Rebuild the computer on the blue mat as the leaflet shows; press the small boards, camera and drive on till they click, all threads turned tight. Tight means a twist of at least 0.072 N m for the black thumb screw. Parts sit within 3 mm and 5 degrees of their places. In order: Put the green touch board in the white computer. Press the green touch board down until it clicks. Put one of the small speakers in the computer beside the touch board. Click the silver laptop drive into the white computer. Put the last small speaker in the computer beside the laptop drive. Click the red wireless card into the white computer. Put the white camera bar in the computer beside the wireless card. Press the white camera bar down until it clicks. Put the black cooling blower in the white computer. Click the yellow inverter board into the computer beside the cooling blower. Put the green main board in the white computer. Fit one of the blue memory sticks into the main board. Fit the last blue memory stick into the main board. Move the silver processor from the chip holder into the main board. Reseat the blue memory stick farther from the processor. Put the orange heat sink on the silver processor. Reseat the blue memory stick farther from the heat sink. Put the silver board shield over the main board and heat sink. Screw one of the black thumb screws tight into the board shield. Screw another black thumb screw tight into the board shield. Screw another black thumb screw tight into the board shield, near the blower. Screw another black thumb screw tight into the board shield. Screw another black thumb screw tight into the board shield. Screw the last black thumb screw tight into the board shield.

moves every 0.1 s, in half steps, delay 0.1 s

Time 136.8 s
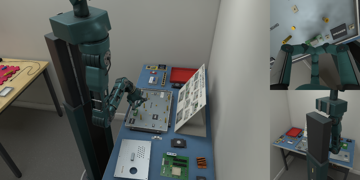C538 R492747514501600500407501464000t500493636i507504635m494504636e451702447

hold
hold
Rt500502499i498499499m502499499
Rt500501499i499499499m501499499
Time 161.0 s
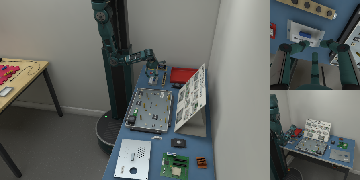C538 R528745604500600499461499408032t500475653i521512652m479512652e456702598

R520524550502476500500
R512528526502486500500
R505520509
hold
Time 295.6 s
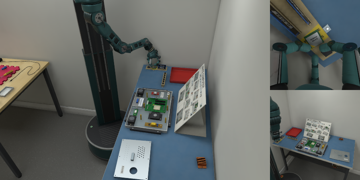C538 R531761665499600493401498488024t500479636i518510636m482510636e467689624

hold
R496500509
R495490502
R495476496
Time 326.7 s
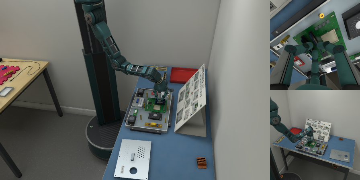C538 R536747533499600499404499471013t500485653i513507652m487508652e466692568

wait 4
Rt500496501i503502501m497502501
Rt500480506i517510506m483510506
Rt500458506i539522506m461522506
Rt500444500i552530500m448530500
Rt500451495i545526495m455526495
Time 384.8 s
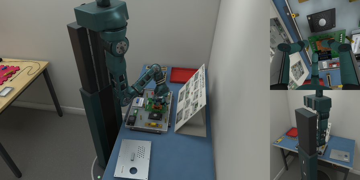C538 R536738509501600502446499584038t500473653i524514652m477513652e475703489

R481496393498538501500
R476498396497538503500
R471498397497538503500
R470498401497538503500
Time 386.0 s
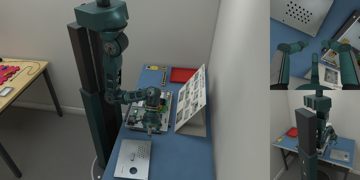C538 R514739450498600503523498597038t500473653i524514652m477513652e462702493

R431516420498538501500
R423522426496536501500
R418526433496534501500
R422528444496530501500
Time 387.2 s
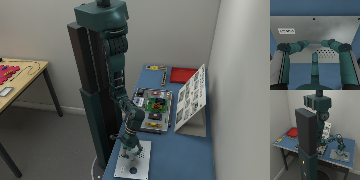C538 R486751427500600501561500579038t500473653i524514652m477513652e469702499

R497522497497498500500
R496526498
R497524500t500503500i498499500m502499500
R500518500t500506500i496498500m504498500
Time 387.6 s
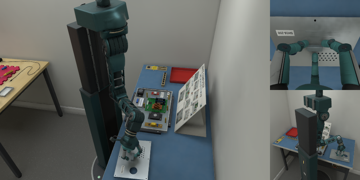C538 R486755426500600500561500580038t500473653i524514652m477513652e468702500

R502512499
R502506499t500506500i496498500m499500500
Rt500505500i496498500m499501500
Rt500505500i496498500
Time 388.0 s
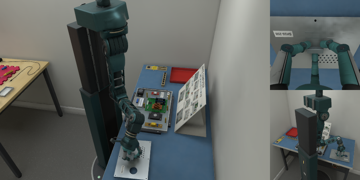C538 R486757426500600499561501580029t500480653i519511652m479512652e468702500

Rt500505500i496498500
Rt500505500i496498500
Rt500505500i496498500
Rt500505500i496498500
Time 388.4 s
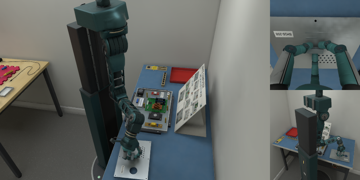C538 R486757426500600499561501580022t500486653i515509652m478513652e468702500

Rt500505500i496498500
Rt500505500i496498500
Rt500506500i496498500
Rt500506499i496498500
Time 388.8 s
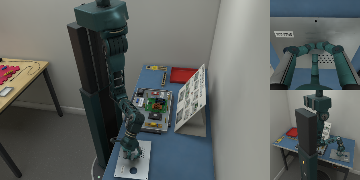C538 R486757426500600499561501580016t500491653i511506652m477513653e468702500

Ri496497500
Ri495497500
Ri495497500
Rt500509495i491495494m511494496
Rt500516490i482490486m520488490
Rt500522486i476486479m527484484
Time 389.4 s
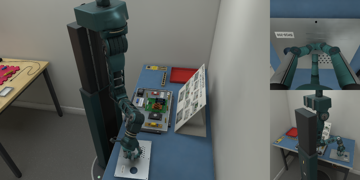C538 R486757426500600499561501580011t500493653i507504653m477513653e468702500

Ri476486481m525485485
Ri477487482
hold
R500498500t500515491i483490488m518490491
R500494500t500517490i482489486m520489489
R500490500t500515491i483490488m518490491
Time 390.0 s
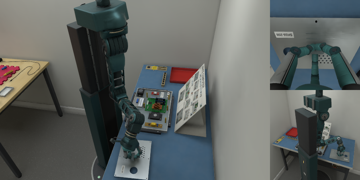C538 R486757426500600499561501580008t500495652i506503652m479512652e468702500

R500484500t500516491m519489490
R500482500t500518489i480489485m521488488
R500482500t500516491i482490487m519489490
R500488500
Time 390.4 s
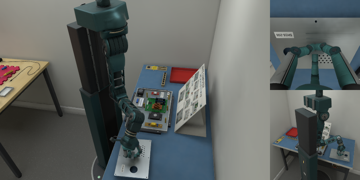C538 R486755426500600499561501580008t500495652i506504652m479512652e468702500

Rt500518489i480489485m521488488
Rt500520488i478487483m523486487
R500498500t500520487i477487482m525486486
R503496500500502500500
R521486504499506498500
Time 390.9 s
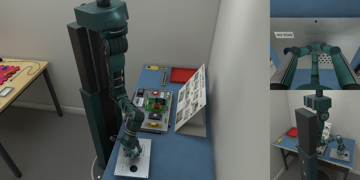C538 R486753426500600499561501580008t500495652i506503652m479512652e468702500

R543476506499512498500
R569464509497520497500
R583456511495524494500
R587452512491524492500
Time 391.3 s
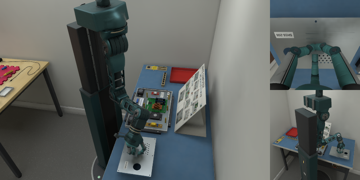C538 R494749427501600498567501574008t500495652i506503652m479512652e469702495

R582456513490524490500
R568462512491520489500
R552472507492516491500
R527484504
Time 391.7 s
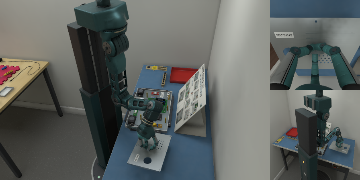C538 R510740429506599490578502562008t500495652i506503652m479512652e474703488

hold
R500498500
hold
B499500499
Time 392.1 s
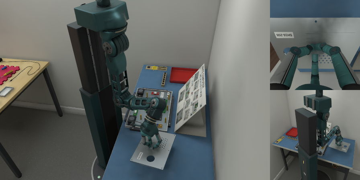C538 R514739430507599488580501559008t500495652i506503652m479512652e475703487

B496500495
B491500486
B484500477
B477501468
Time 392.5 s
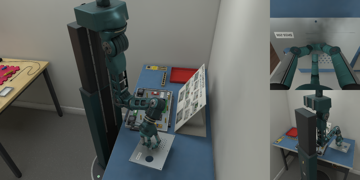C538 R511739429507599488582501558008t500495652i506503652m479512652e474703487

R494496502499500499500 B471501461
B465501454
B460501446
B456502437
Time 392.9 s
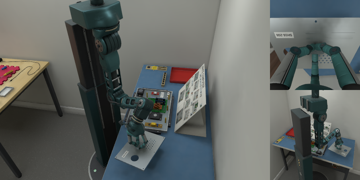C538 R493739432506599487588501547008t500495652i506503652m479512652e464703494

B453502430
R499498502 B450502425
B448503421
R499498502 B447503417
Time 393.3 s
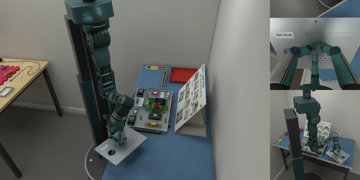C538 R466739441503599486596501528008t500495652i506503652m479512652e450703508

B447503417
B448503418
R502498501500502500500 B449503419
B452503424
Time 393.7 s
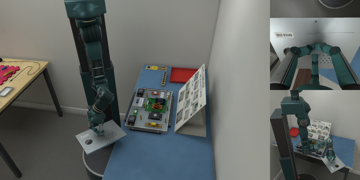C538 R437739458500599486600501504008t500495652i506503652m479512652e437703526

B456502429
B460502435
B465502443
R502500498 B470501451
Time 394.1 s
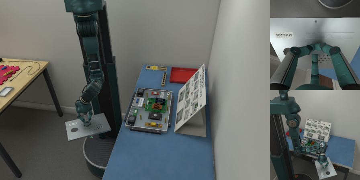C538 R416738477497599486599501483008t500495652i506503652m479512652e430703544

R502500498 B476501463
B483501473
B490500482
R502500496500498500500 B495500494
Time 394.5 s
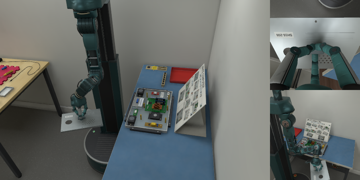C538 R406738490495599487596501472008t500495652i506503652m479512652e428703555

B493500508
R502498498 B484500525
B474499544
R504494508 B465498560
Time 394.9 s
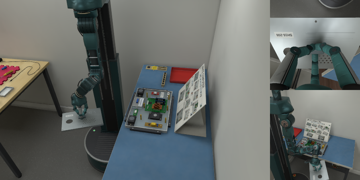C538 R408739492496599487597501474008t500495652i506503652m479512652e429703558

B459497571
B456497574
B456497574
B459497570
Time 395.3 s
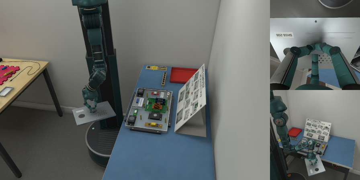C538 R424738506498599486600501492008t500495652i506503652m479512652e432703574

R499500498 B465498560
B474498545
B483499528
R499500496 B493499511
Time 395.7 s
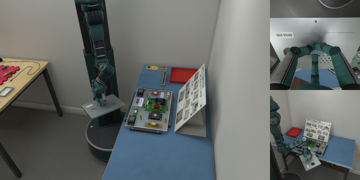C538 R437738521500599486600501509008t500495652i506503652m479512652e433703589

R498500495
hold
hold
hold
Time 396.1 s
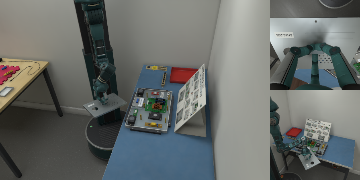C538 R438739522501599486599501511008t500495652i506503652m479512652e433703591

hold
hold
R501500498
hold
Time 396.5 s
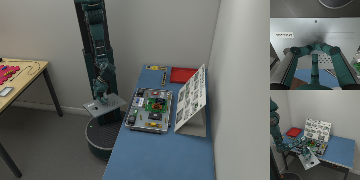C538 R438738523501599486599501511008t500495652i506503652m479512652e433703591

hold
R515500499502492501500 B500500500
R534502496504482501500
R557506492504472501500
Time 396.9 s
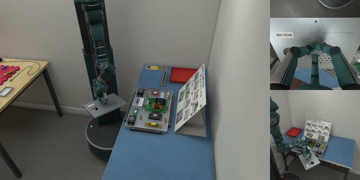C538 R438739523501599487599501513008t500495652i506503652m479512652e433703591

R571506489506466500500
R588506489508464501500
R601504490508462501500
R610500493506462502500
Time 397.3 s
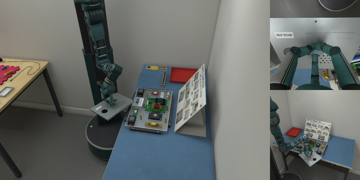C538 R452740521502600491594501535008t500495652i506503652m479512652e436703586

R615496495504464501500
R618494499504468500500
R620492501504472500500
R619490503502476501500
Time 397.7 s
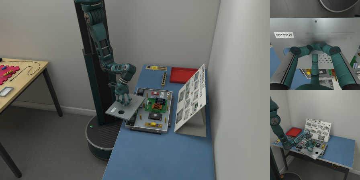C538 R476740520501600496582501557008t500495652i506503652m479512652e446701578

R618490505502480501500
R617488509502482501500
R616488511504486501500
R609490512502490501500
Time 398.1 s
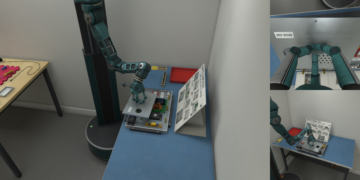C538 R500739521500600498572502569008t500495652i506503652m479512652e461695572

R597496510502492501500
R572508507
R548516504501496498500
R523518502
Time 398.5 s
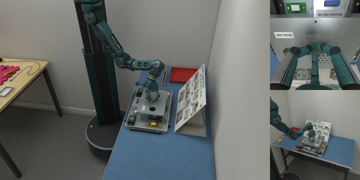C538 R520739523498600499568502573008t500495652i506503652m479512652e475687568

R507512498
hold
R498500499
hold
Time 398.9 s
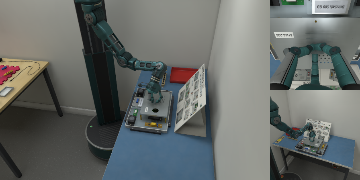C538 R523742523499600499567501574008t500495652i506503652m479512652e478686568

R500500500
hold
R500498500
hold
R501500498503502499500
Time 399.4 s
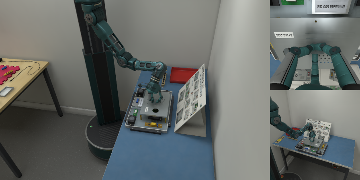C538 R523742523499600499567501574008t500495652i506503652m479512652e477686568

R501504496504502500500
R502508494504502501500
R501508498
R499506504
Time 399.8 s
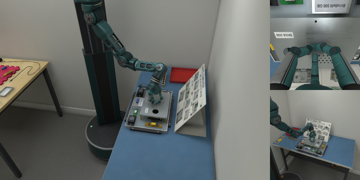C538 R523743522499600502568500573008t500495652i506503652m479512652e478685567

R495504507
R495504507499500497500
R497506503497500497500
R500508500497500497500
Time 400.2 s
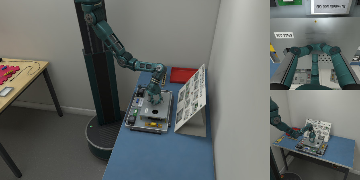C538 R523744523499600501568500573008t500495652i506503652m479512652e478685567

R501508498496500499500
R500506500
R500502500
hold
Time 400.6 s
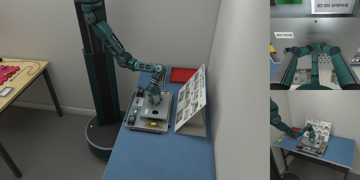C538 R523746523500600499568501573008t500495652i506503652m479512652e477686568

R500500500
R500502500t500515491i482490487m519489490
R500500500t500505497i494496496m507496497
R500498500t500499500i501500500m499500500
Rt500499500
Rt500499500i501501500m499501500
Rt500498500i501501500m499501500
R500496500t500493500i506503500m496503500
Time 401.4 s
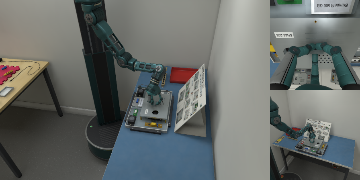C538 R523746523500600499568501573013t500492653i508505652m477513652e477686568

R500482500t500481499i512507500m490506500
R500470500t500481499i513508500
R500476500t500488500m494503500
Rt500497500m499500500
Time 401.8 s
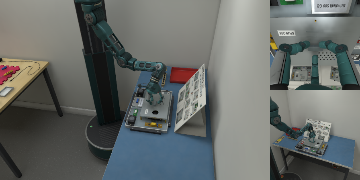C538 R523742523500600499568501573040t500474652i519511652m468518652e477686568

R500498500m502499500
Rt500501500m503498500
Rm504498500
Rm504498500
R498498499m504497500
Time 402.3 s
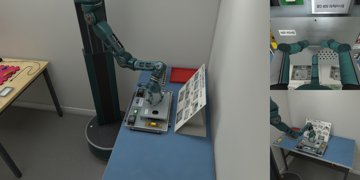C538 R523741523500600499568501573041t500474652i522513652m470517652e477686568

R498490499m504497500e497492501
R500476500m505497500e497476501
R500458500e500462500
R500446500e500456500
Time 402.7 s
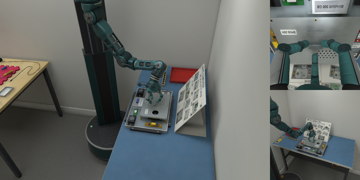C538 R523739523500600499568501573038t500474652i522513652m475514652e477684568

R499448502e500456500
R500454500e500456500
R500460500e500458500
R500460500e498458499
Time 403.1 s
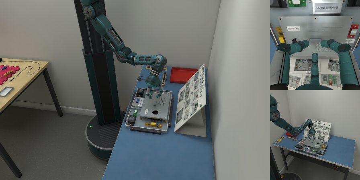C538 R523728523500600499568501573036t500474652i522513652m477513652e477675568

R500470500e497458501
Re497474501
hold
hold
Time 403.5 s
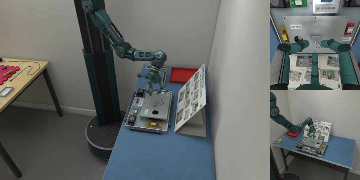C538 R523722523500600499568500573036t500474652i522513652m477513652e477667568

hold
R500498500
R501496503500498500500t500503500i497499500m503498500
R505492515500488500500t500504500i496498500m504498500
